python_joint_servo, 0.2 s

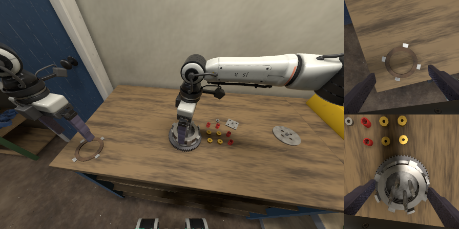R joints 99 22 -99 96 -82 83 3, 450 -58 63, 0 0 -100, -94 34 0, 120. L joints 121 72 -114 115 -79 92 -154, 390 352 112, -1 0 -100, -24 -97 0, 121. Torso joints 306. Base. Head 0 46. Camera 151 0 456, 70 0 -72, 0 -100 0
right.servo_j([1.729, 0.378, -1.732, 1.669, -1.435, 1.456, 0.049])
right.gripper.move(0.120)
left.servo_j([2.110, 1.263, -1.993, 2.000, -1.387, 1.598, -2.681])
left.gripper.move(0.121)
torso.move(0.306)
base.move(0.000, 0.000, 0.000)
head.move(-0.001, 0.799)

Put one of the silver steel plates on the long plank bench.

right.gripper.move(0.095)
head.move(-0.001, 0.796)
